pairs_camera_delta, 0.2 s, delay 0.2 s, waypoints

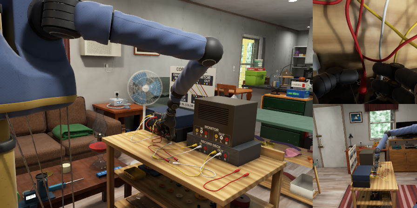R 54 209 1595, -18 81 56, -59 -54 60, 22, tips 0 -23 159, 15 22 160, -15 22 160. Base. Camera 1319, 3 -98 -18

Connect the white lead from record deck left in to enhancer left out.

position x=+7 y=-34 z=-43 rotation rx=-6.9 ry=-2.6 rz=-3.8 grip=+1 thumb thumb_x=+0 thumb_y=+0 thumb_z=+0 index index_x=+0 index_y=+1 index_z=-1 middle middle_x=+0 middle_y=+1 middle_z=+0 | base forward=+0 left=+0 turn_left=+0.0
